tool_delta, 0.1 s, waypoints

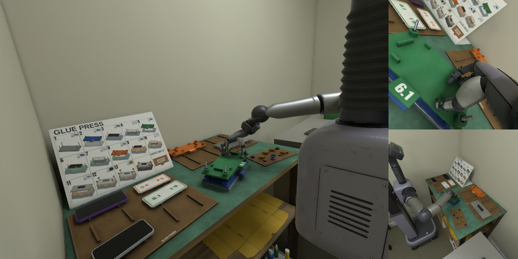R 140 295 695, -13 98 -16, -88 -4 46, 56, tips 13 4 105, 17 53 104, 3 93 105, -11 72 102. Base. Camera 366, -2 24 97, 100 10 0

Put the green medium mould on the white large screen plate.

R499500507501501501485t501533495i500501500m502466499r500500500 B500500500
